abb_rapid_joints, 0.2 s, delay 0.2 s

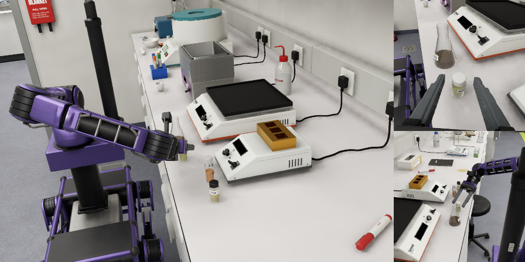R joints 10 68 67 89 -3 77 74, 307 360 49, -80 34 -50, 40 92 -1, 52. Torso joints 77. Camera 1366 238 615, -89 15 -44, 20 98 -9
MoveAbsJ [9.8,67.9,67.2,89.2,-3.1,77.1,74.1], vmax, fine, tool0;
g_MoveTo 52.4;
Set_torso [76.8];

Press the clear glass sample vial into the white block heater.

MoveAbsJ [6.1,59.4,66.7,90.9,-11.5,76.1,75.4], vmax, fine, tool0;
